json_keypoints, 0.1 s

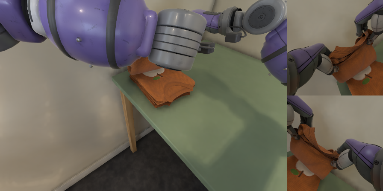R 671 -73 958, 37 39 -84, 57 62 54, 2, tips 17 40 124, 21 59 126, 4 56 126, -13 51 122. L 578 44 957, 49 21 -85, -78 -34 -53, 4, tips 15 -40 123, 21 -59 125, 4 -59 125, -13 -54 122. Base. Head 6 46. Camera 208 8 1148, 69 7 -72, 10 -100 0
{"right": {"points": [627.3, -119.8, 1059.1, 664.8, -79.7, 951.9, 677.3, -65.9, 963.7], "thumb": [17.4, 40.5, 123.9], "index": [21.0, 58.7, 126.5], "middle": [3.6, 56.2, 125.6], "ring": [-12.6, 51.0, 122.0]}, "left": {"points": [520.0, 18.8, 1059.3, 568.8, 39.8, 951.0, 587.7, 48.2, 963.9], "thumb": [14.8, -39.7, 123.4], "index": [20.9, -58.9, 125.1], "middle": [3.9, -59.2, 125.3], "ring": [-12.7, -54.4, 121.9]}, "base": [0.0, 0.0, 0.000], "head": [0.100, 0.800]}

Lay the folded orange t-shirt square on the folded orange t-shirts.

{"right": {"points": [615.3, -130.6, 1042.9, 655.8, -86.9, 938.2, 666.9, -74.7, 949.5], "thumb": [16.6, 49.9, 120.7], "index": [20.4, 48.9, 123.3], "middle": [4.0, 53.0, 123.7], "ring": [-12.6, 50.1, 122.0]}, "left": {"points": [505.9, 8.8, 1043.1, 559.9, 32.9, 938.3, 575.1, 39.5, 949.5], "thumb": [15.8, -47.5, 120.7], "index": [20.7, -52.1, 123.0], "middle": [4.0, -56.9, 124.4], "ring": [-12.7, -53.9, 121.9]}, "base": [-0.1, 0.1, 0.000], "head": [0.097, 0.800]}
